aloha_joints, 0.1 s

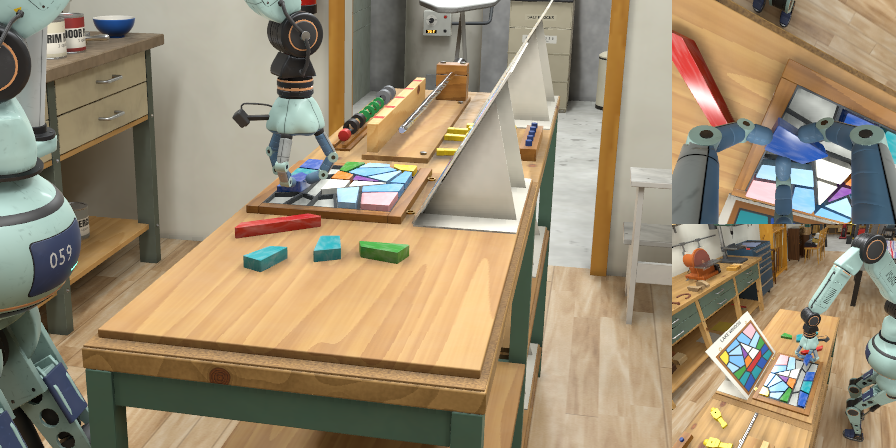R joints -32 29 111 -7 34 -47, 377 249 60, 0 0 -100, 9 100 0, 32, tips 0 -22 131, 22 12 132, -21 11 132. Torso joints 289. Base. Camera 854 -1368 519, -23 93 -30, 97 25 0
[-0.563, 0.506, 1.940, -0.115, 0.597, -0.821, 0.22, 0.000, -0.022, 0.131, 0.022, 0.012, 0.132, -0.021, 0.011, 0.132, 0.289, 0.000, 0.000, 0.000]

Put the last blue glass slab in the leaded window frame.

[-0.582, 0.534, 1.913, -0.121, 0.597, -0.845, 0.12, 0.000, -0.017, 0.128, 0.006, 0.006, 0.122, -0.006, 0.007, 0.124, 0.289, 0.000, 0.000, 0.000]
